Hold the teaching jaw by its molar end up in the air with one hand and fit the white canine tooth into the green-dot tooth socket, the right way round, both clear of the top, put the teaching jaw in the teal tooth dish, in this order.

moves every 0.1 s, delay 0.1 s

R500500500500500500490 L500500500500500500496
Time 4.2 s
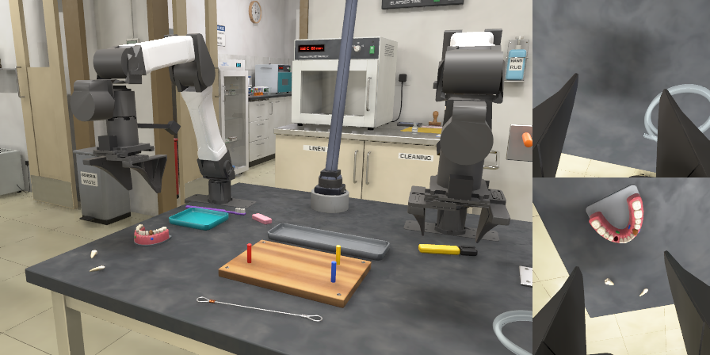C513 R437560469502600503592499462075 L572563410499600500592501461075

R496504493499505501500 L487502494497499503500
R489510482498512502485 L466506486493497507495
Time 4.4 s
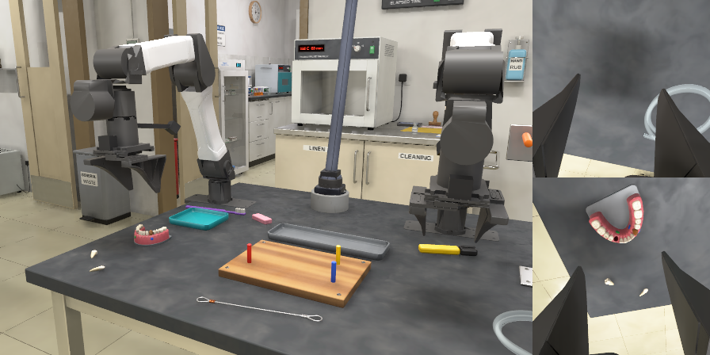C513 R437560469502600502592499462065 L572563410499600500592501461071

R485515472496518503500 L448507480490496511500
R482517466495521503490 L438507480488496514496
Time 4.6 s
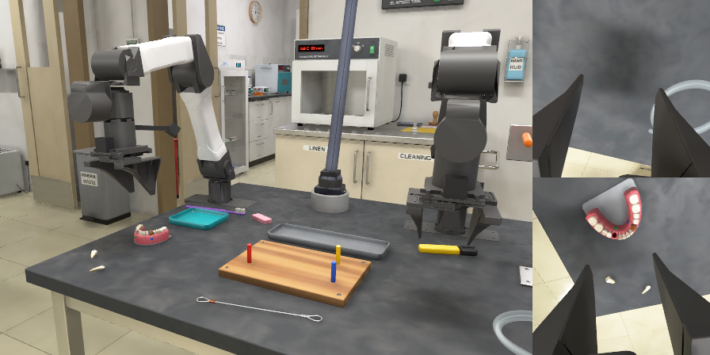C513 R435561467501600501589500455056 L566563407495600495593503463067

R482517466495522503500 L436506484489496515500
R483516466495522503490 L436507489491496515495
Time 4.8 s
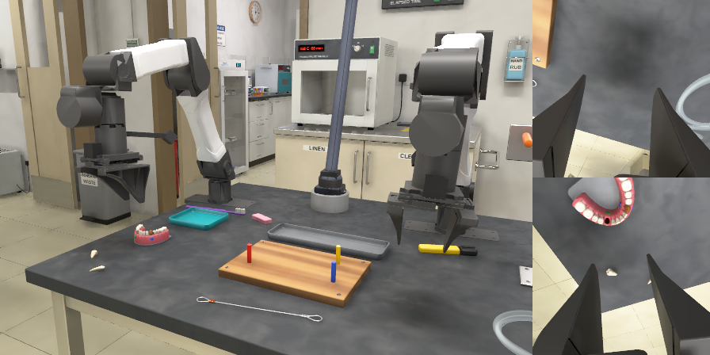C513 R433564461499600498583500444046 L556564404487598488593508464063

R484516466495522503500 L435508495492496515500
R484516467495522504490 L435507499493497516496
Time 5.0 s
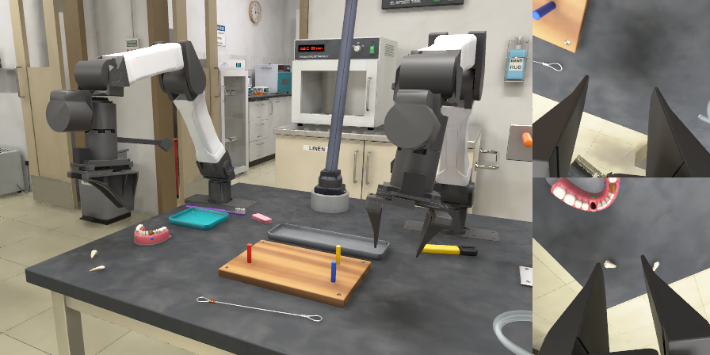C513 R430566456497600496575499434036 L545564402478596481593514466058

R484517467495522504500 L433506503494498517500
R485516467495522503497 L433504506495499518496
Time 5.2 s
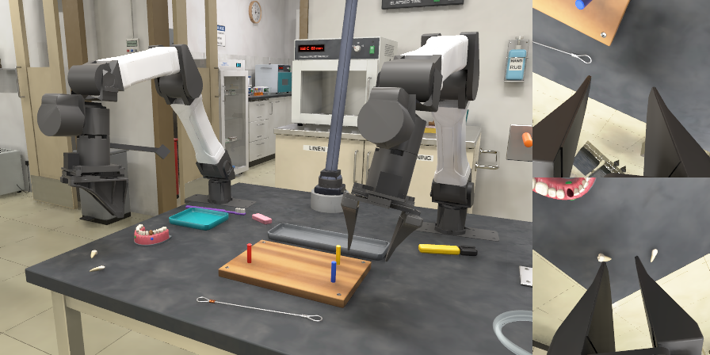C513 R428569450495600494566499425026 L534565402470592476592521467054

R484517466495522503500 L432503509496499519500
R484517466495522503494 L433503512497500520495
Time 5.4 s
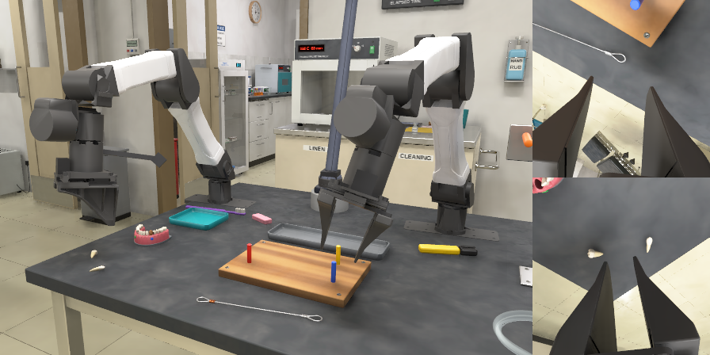C513 R426571445492599492556498417023 L522564402460587472589530466050

R486524473496519503500 L434504516499500520500
R489534481498515502500 L435504520500501520500
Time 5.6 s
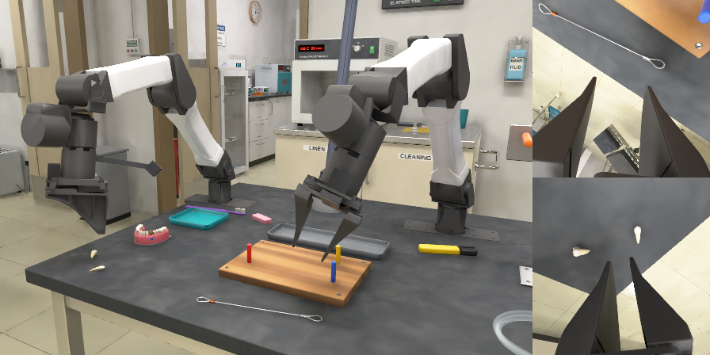C513 R424573440490599491546496411017 L511564404450581469585540466045

R492533489499509501500 L449505518501502516500
R495525496 L470506513
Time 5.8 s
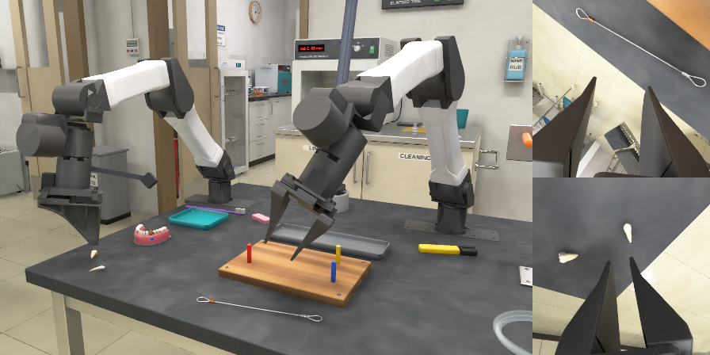C513 R422578437488599490539495408017 L500563407440574469580549465045

hold
R498511502
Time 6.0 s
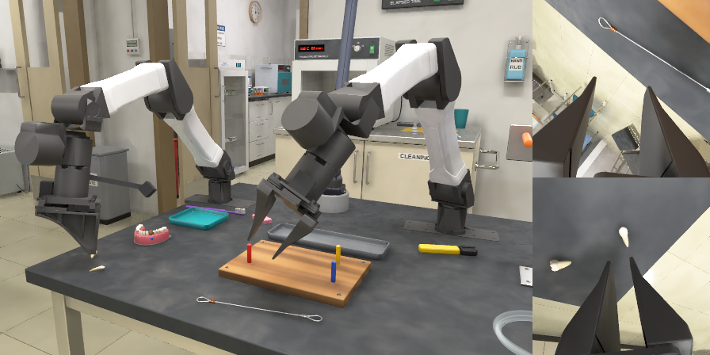C513 R422581436487599489538494407017 L496563408437571469577553464045

hold
R500512499501500499500
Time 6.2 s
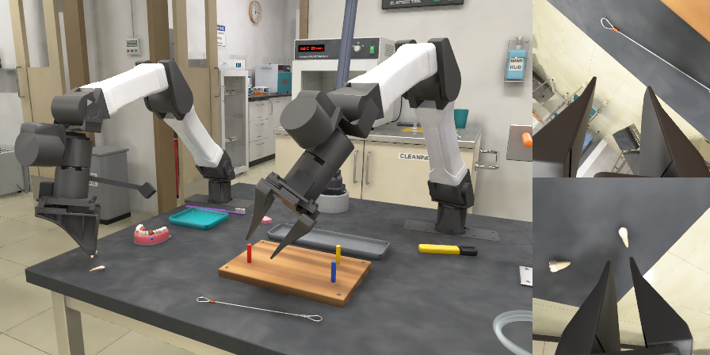C513 R422581436487599489538494407017 L496563408436571469577553464045

R503516493500496498500
R504521493501495498500
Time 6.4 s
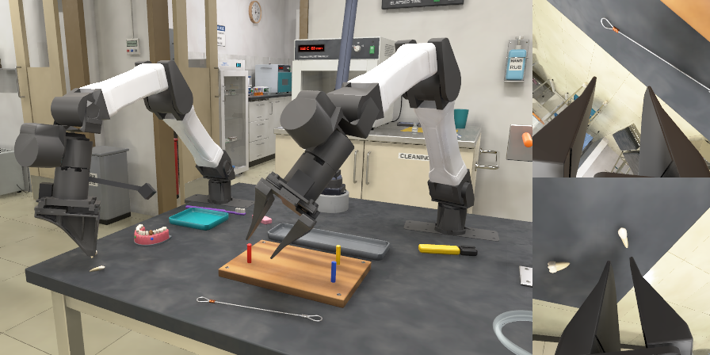C513 R422582435488599488538494408017 L496563408436571469577553464045

R504523496502495498500
R503521497
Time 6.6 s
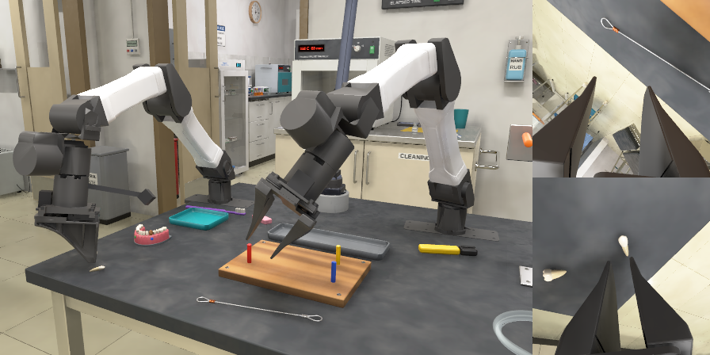C513 R422584434489599489540494409017 L496563409436571469576553464045

R503516496
R504515499
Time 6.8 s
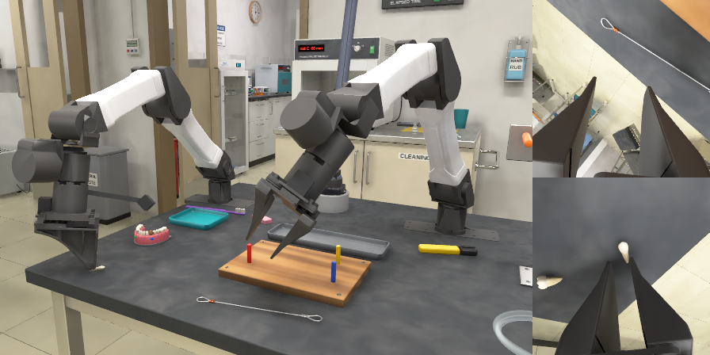C513 R422587434489599488542494409017 L496563408436571469577553464045

hold
R504513502502499498500
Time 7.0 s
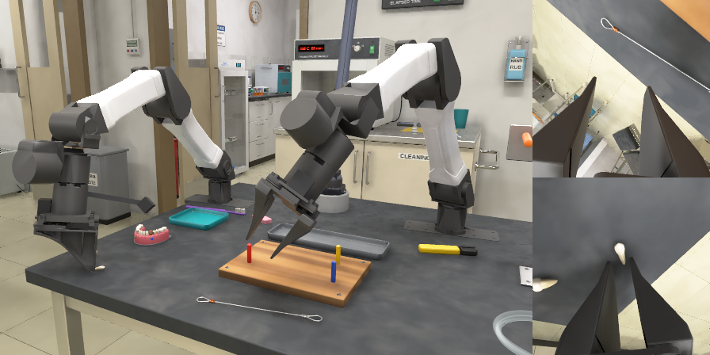C513 R422588433489599488542493409017 L496563408436571469577553464045

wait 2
R505510501
R506507500502498498500
R507506500502498497500
R508507499
hold
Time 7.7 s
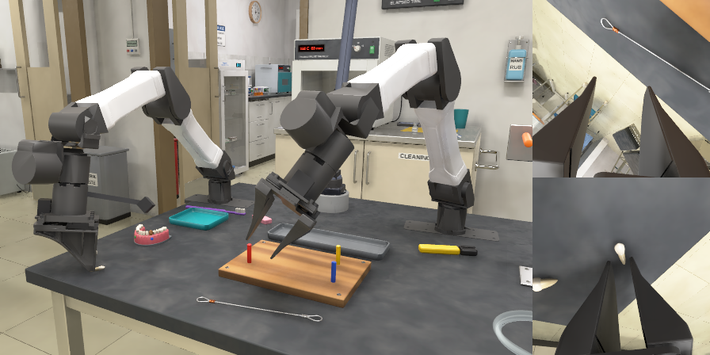C513 R422588433489599488542494410017 L496563409436571469577553464045

R508507499502498497500
hold
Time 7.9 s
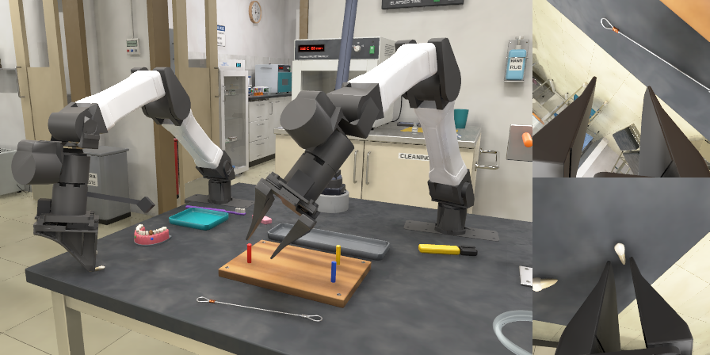C513 R422588433490599488542494410017 L496563409436571469577553464045

hold
R509509500502499497500
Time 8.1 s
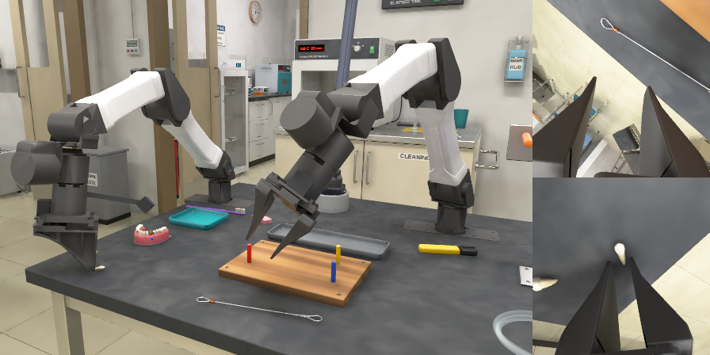C513 R422588433490599489542494410017 L496563409436571469577553464045

R509511502
R510512502503500497500
R511513503503500496500
hold
R511512502503499496500
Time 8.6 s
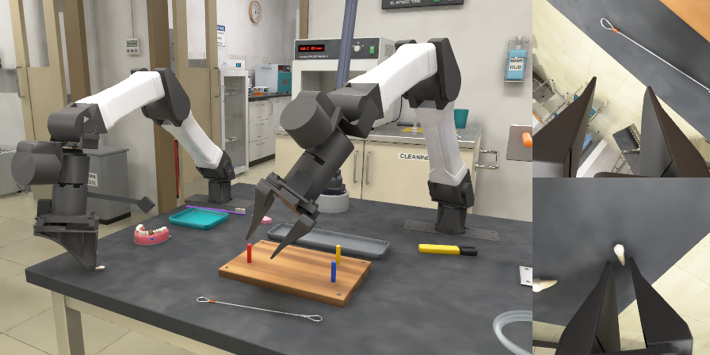C513 R423588433490599489542494410017 L496563409436571469577553464045

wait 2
R509499499500500498500
R506488497498500499500
R506488497498500500500
R505491498499500501500
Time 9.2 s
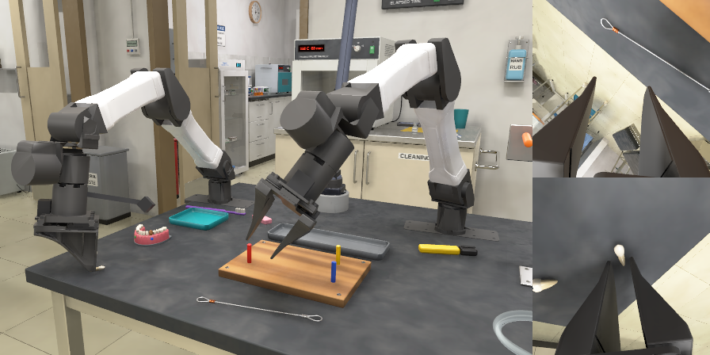C513 R423587433490599489542494409017 L496563409436571469577553464045

R504494498
R502496498
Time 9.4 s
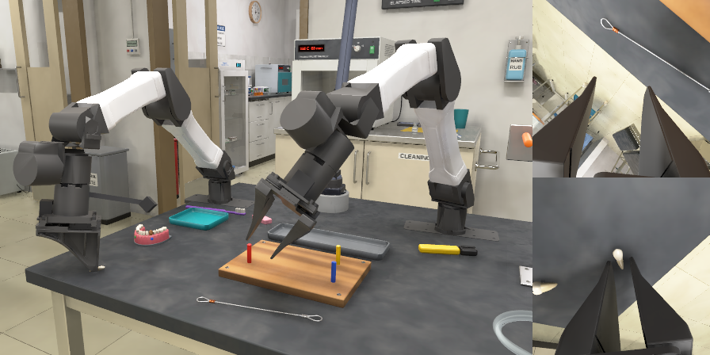C513 R424587433490599489542494410017 L496563409436571469577553464045

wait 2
R500498500499500500500
R500500501500500500497
R501500500501500500496
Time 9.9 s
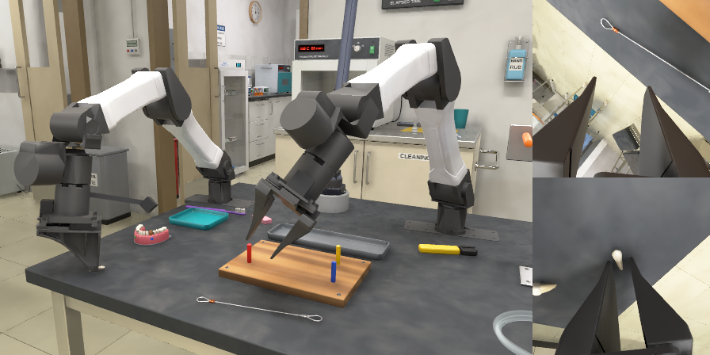C513 R423588433490599489542494409017 L496563409436571469577553464045

R501500500
R500500500500500500497
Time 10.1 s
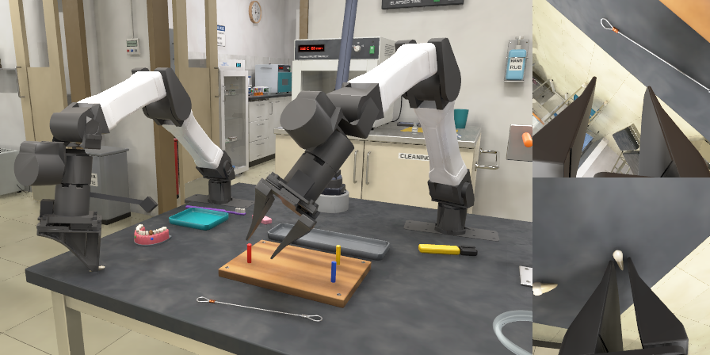C513 R424588433490599489542495410013 L496563409436571469577553464045

hold
R501501499500500500497
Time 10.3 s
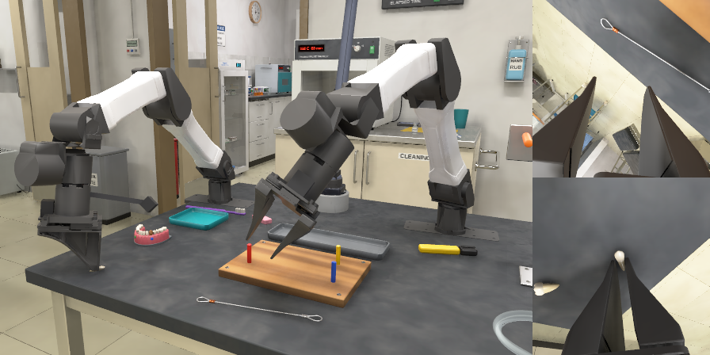C513 R424587433490599490542495410009 L496563409436571469577553464045

R500501499
hold
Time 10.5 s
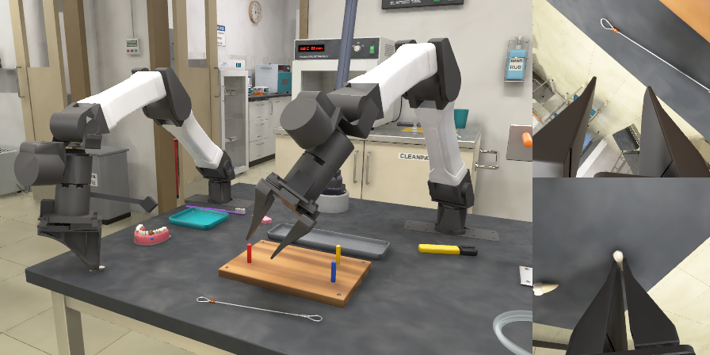C513 R424587433490599490542495410005 L496563409436571469577553464045

hold
hold
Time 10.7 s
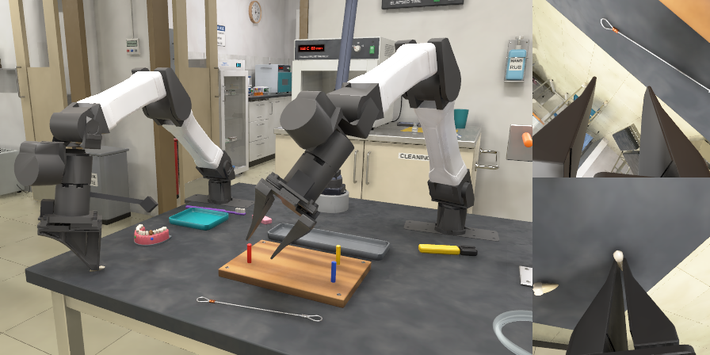C513 R424587433490599490542495410004 L496563409436571469577553464045

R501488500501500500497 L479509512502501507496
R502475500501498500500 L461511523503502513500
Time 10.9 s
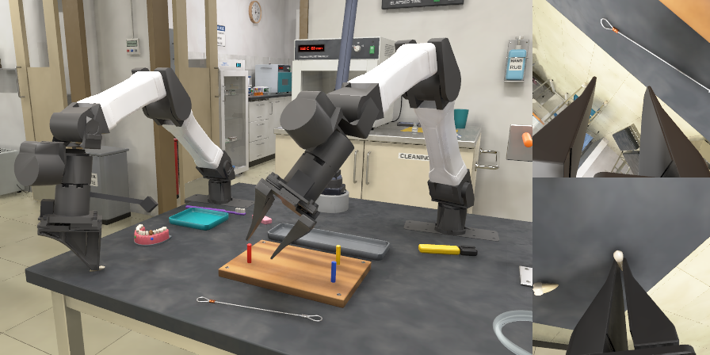C513 R424587433490599490542495410004 L495563409436570469576554464042

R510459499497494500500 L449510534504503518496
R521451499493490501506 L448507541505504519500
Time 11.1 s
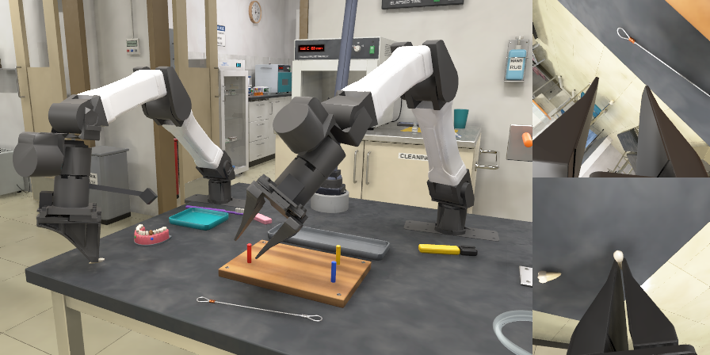C513 R424584433490599490543495410004 L490564411431566470572559464041

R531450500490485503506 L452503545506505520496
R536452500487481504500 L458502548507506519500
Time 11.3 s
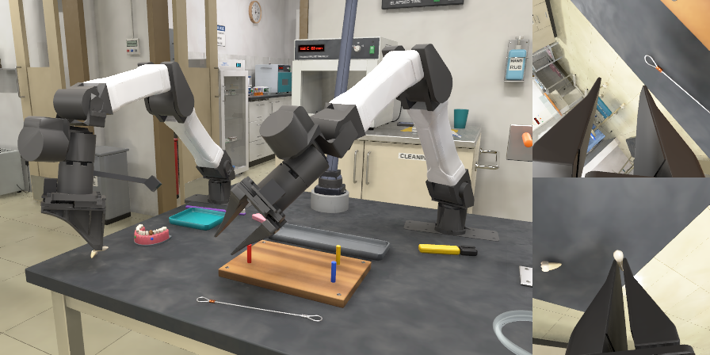C513 R427576433490599486548492413005 L479564419422556473562570464033

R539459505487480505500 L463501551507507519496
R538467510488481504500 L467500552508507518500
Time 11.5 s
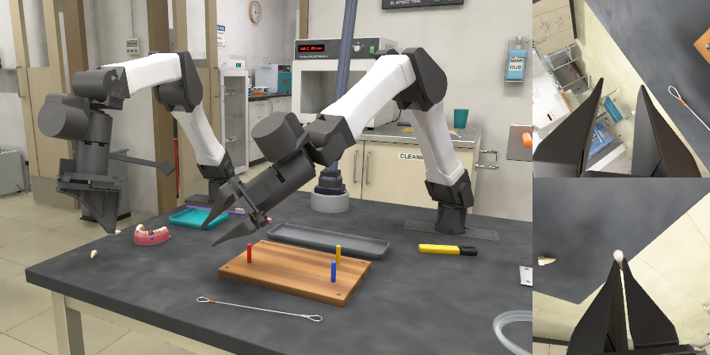C513 R433568432490597477558487420004 L472563427415547478552578465029

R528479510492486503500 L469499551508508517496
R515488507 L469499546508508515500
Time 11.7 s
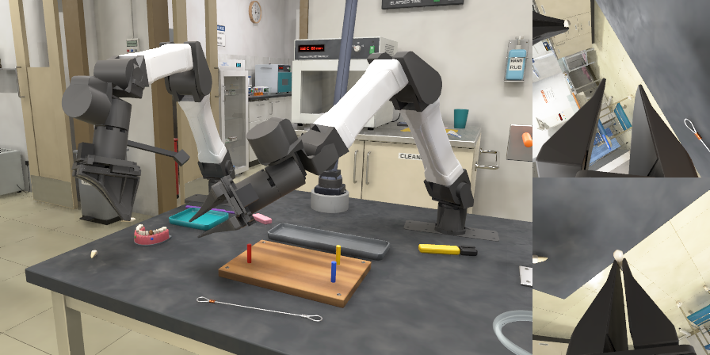C513 R439563434490595469567484427004 L466561435409538482542584466025

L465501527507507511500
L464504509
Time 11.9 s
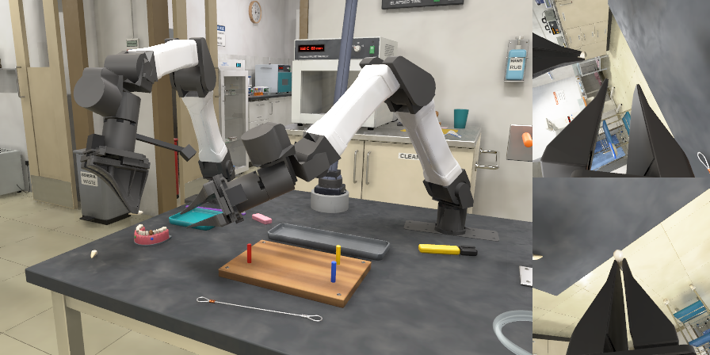C513 R441562435490594468569483430004 L461560442405530488532589468025

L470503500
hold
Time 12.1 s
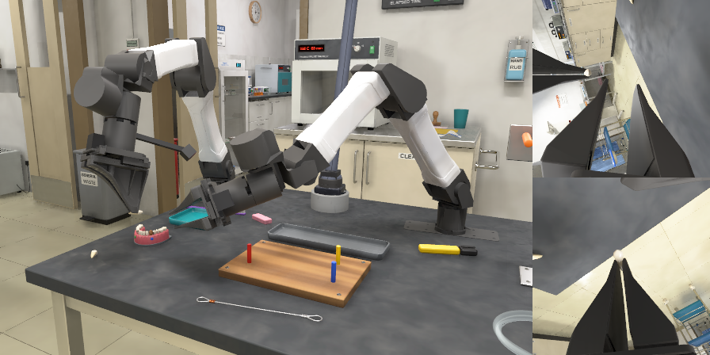C513 R441562435490594468570483430004 L455561443404528490529590469025

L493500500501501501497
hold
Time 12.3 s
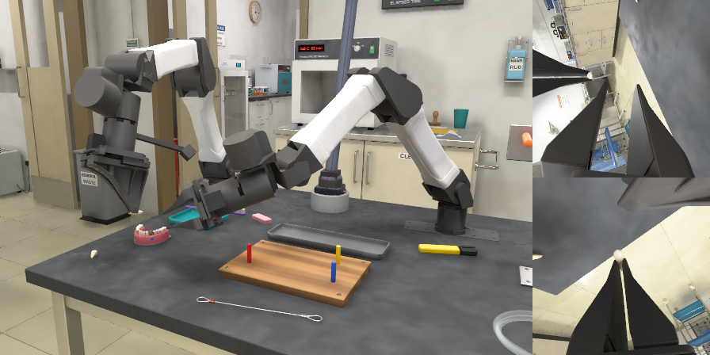C513 R441562435490594468570483430004 L453560442404527490529591469023

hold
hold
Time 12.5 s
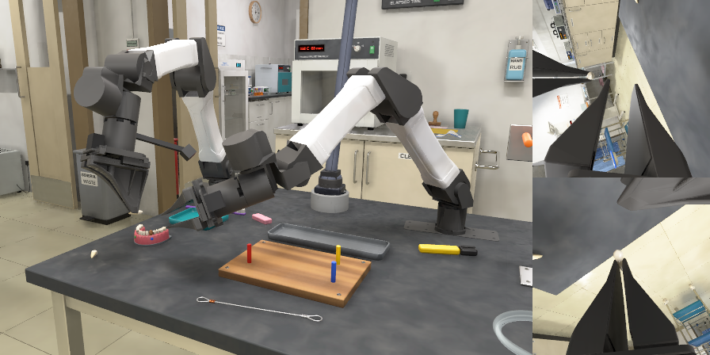C513 R441562435490594468570483430004 L453561442404527491529591469022

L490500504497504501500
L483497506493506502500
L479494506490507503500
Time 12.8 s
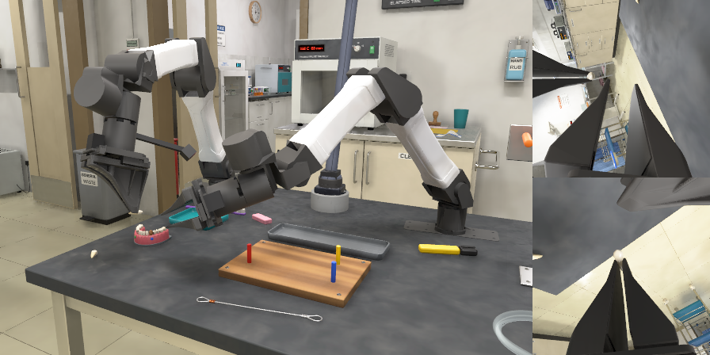C513 R441562435490594468570483430004 L452560442404527491528591468022

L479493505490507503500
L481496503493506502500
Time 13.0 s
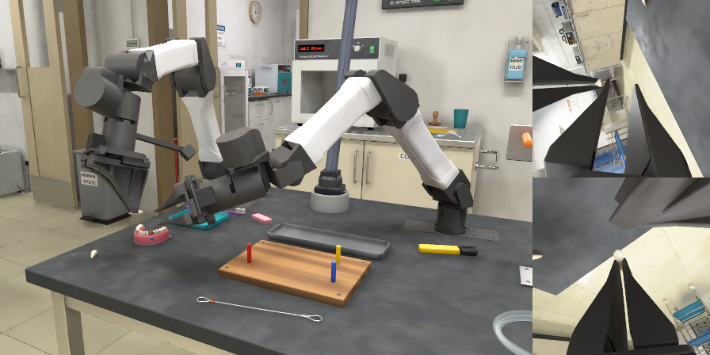C513 R441562435490594468570483430004 L449559443403524493525589462022

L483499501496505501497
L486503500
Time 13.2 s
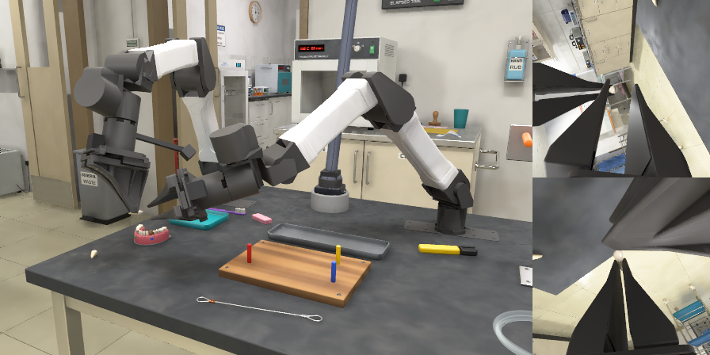C513 R441562435490594468570483430004 L446556443402521495521587456022

L489505501
L492505501
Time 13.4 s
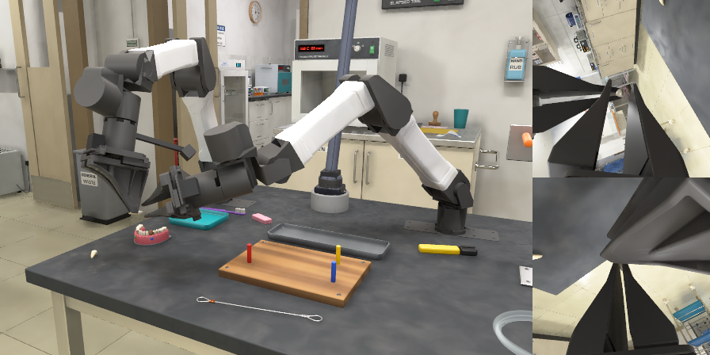C513 R441562435490594468570483430004 L444556443402520496520587455019

hold
hold
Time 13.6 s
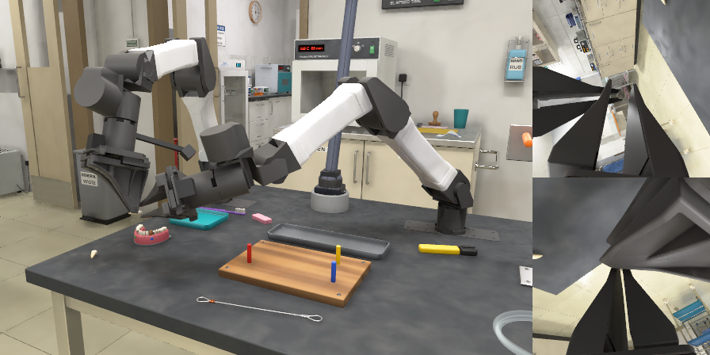C513 R441562435490594468570483430004 L443556442402520496520587455019

L497505503
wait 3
L497505502499501500497
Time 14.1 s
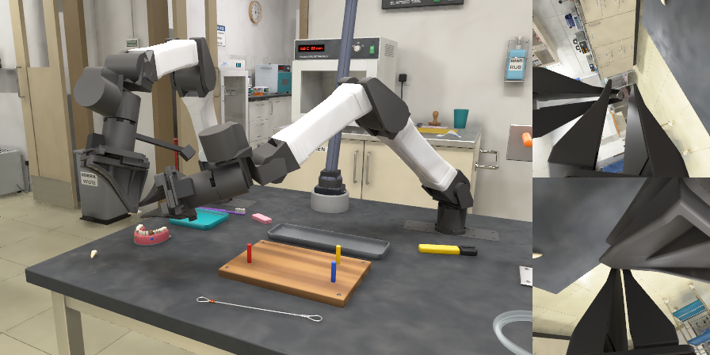C513 R441562435490594468570484430004 L442556442402521497520587455019

L498506499
L499506497
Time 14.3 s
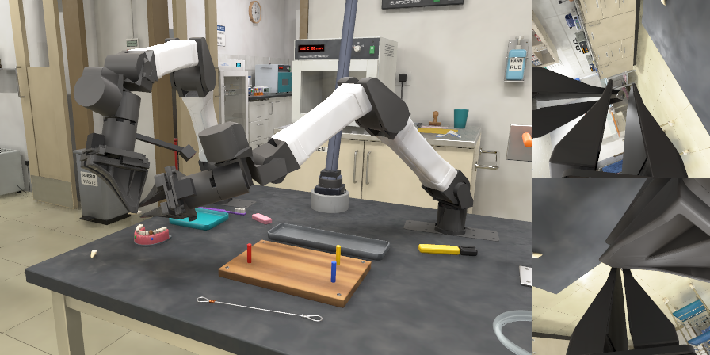C513 R441562435490594468570484430004 L442556442402521497520587455016

L498505498
hold
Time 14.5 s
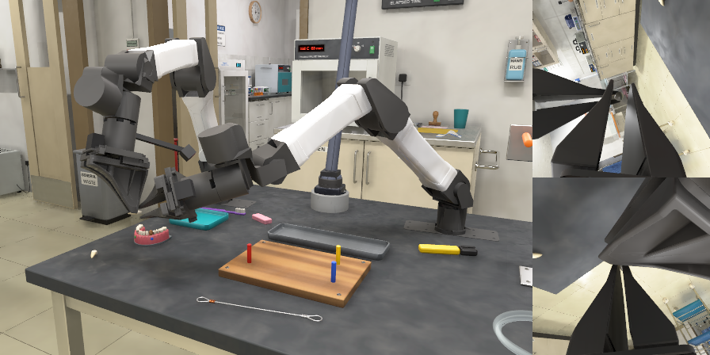C513 R441562435490594468570484430004 L443557441402521497520587455016

hold
hold
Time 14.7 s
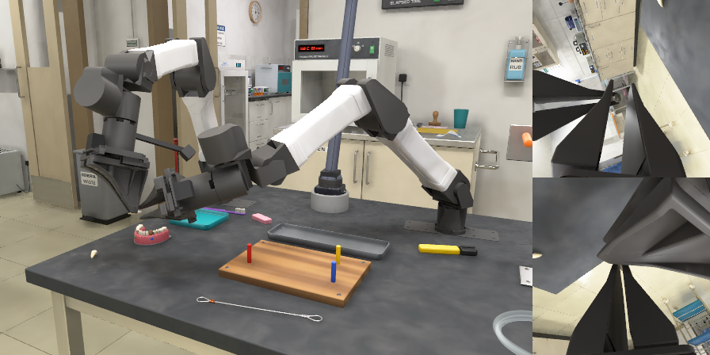C513 R441562435490594468570484430004 L442557441402521497520587455016

L499505498500500500500
L499507498500500499500
hold
L498506498
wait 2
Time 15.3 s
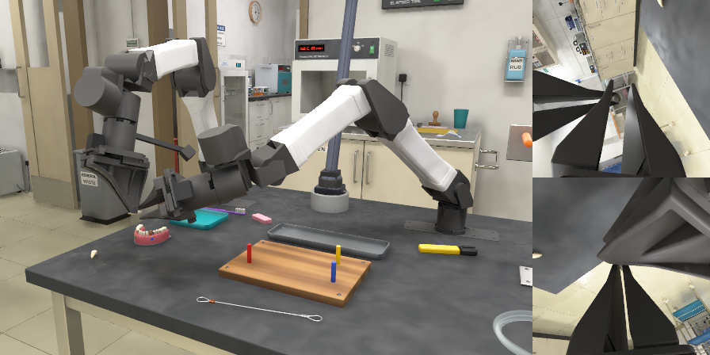C513 R441562435490594468570484430004 L442557442402521497520587455016

hold
L499506498500500499497
L499506498500500499496
hold
